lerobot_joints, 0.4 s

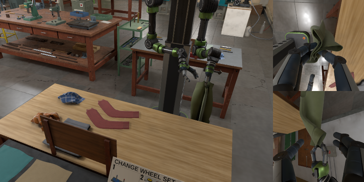R joints -65 -5 101 -53 -57 -53, 374 230 1045, 37 73 -58, -89 46 0, 79, tips 0 -49 145, 12 47 147, -12 48 147. L joints 23 -8 122 17 -78 155, 442 341 1052, 0 0 -100, 100 -7 0, 0, tips 0 3 143, 12 -11 147, -12 -10 148. Torso joints 807. Base. Camera 1917 335 1832, -80 -30 -53, -37 93 3
{"right_j1.pos": -65.4, "right_j2.pos": -4.6, "right_j3.pos": 101.2, "right_j4.pos": -52.8, "right_j5.pos": -57.3, "right_j6.pos": -52.6, "right_grip.pos": 63, "right_thumb_x.pos": 0.0, "right_thumb_y.pos": -48.7, "right_thumb_z.pos": 145.4, "right_index_x.pos": 11.5, "right_index_y.pos": 47.4, "right_index_z.pos": 146.5, "right_middle_x.pos": -11.5, "right_middle_y.pos": 47.5, "right_middle_z.pos": 146.7, "left_j1.pos": 23.2, "left_j2.pos": -7.7, "left_j3.pos": 121.6, "left_j4.pos": 17.4, "left_j5.pos": -77.7, "left_j6.pos": 154.8, "left_grip.pos": 0, "left_thumb_x.pos": 0.0, "left_thumb_y.pos": 2.5, "left_thumb_z.pos": 143.2, "left_index_x.pos": 11.5, "left_index_y.pos": -10.7, "left_index_z.pos": 146.5, "left_middle_x.pos": -11.5, "left_middle_y.pos": -10.1, "left_middle_z.pos": 147.8, "t1.pos": 807.3, "forward.pos": 0.0, "left.pos": 0.0, "turn_left.pos": 0.0}

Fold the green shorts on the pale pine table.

{"right_j1.pos": -65.4, "right_j2.pos": -0.4, "right_j3.pos": 92.6, "right_j4.pos": -56.8, "right_j5.pos": -53.2, "right_j6.pos": -45.5, "right_grip.pos": 63, "right_thumb_x.pos": 0.0, "right_thumb_y.pos": -48.5, "right_thumb_z.pos": 145.4, "right_index_x.pos": 11.5, "right_index_y.pos": 47.2, "right_index_z.pos": 146.5, "right_middle_x.pos": -11.5, "right_middle_y.pos": 47.4, "right_middle_z.pos": 146.7, "left_j1.pos": 23.3, "left_j2.pos": -7.7, "left_j3.pos": 121.7, "left_j4.pos": 17.4, "left_j5.pos": -77.8, "left_j6.pos": 154.9, "left_grip.pos": 0, "left_thumb_x.pos": 0.0, "left_thumb_y.pos": -21.8, "left_thumb_z.pos": 126.7, "left_index_x.pos": 11.5, "left_index_y.pos": 12.6, "left_index_z.pos": 134.5, "left_middle_x.pos": -11.5, "left_middle_y.pos": 16.2, "left_middle_z.pos": 133.6, "t1.pos": 807.4, "forward.pos": 0.0, "left.pos": 0.2, "turn_left.pos": 0.0}
